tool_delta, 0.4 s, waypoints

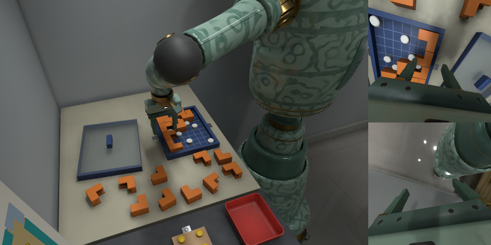R 479 715 1129, 18 96 -19, -65 -3 -76, 110. L -68 591 686, 1 100 1, -94 1 -35, 61. Base. Camera 1410, 0 64 77, 100 0 0

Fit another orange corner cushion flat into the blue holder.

R500500500 L575639503500501482500 B500500500
